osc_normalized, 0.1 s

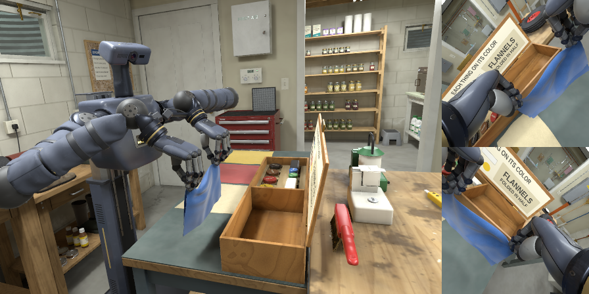R 509 -301 178, 11 1 -99, 95 28 11, 0, tips 14 40 122, 21 46 124, 5 47 125, -12 47 122, -28 49 109. L 496 -119 179, 11 1 -99, -97 20 -11, 0, tips 16 -32 124, 21 -46 124, 4 -42 123, -13 -47 121, -28 -49 109. Base. Camera 854 -855 432, -41 88 -25, 91 41 -7

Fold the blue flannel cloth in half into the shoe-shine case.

[0.057, 0.018, 0.032, -0.002, -0.012, 0.007, 1.00, 0.000, 0.000, 0.000, 0.000, 0.000, 0.000, 0.000, 0.000, 0.000, 0.000, 0.000, 0.000, 0.000, 0.000, 0.000, 0.046, 0.019, 0.030, 0.003, -0.012, 0.000, 1.00, 0.000, 0.000, 0.000, 0.000, 0.000, 0.000, 0.000, 0.000, 0.000, 0.000, 0.000, 0.000, 0.000, 0.000, 0.000, 0.000, 0.000, 0.000]
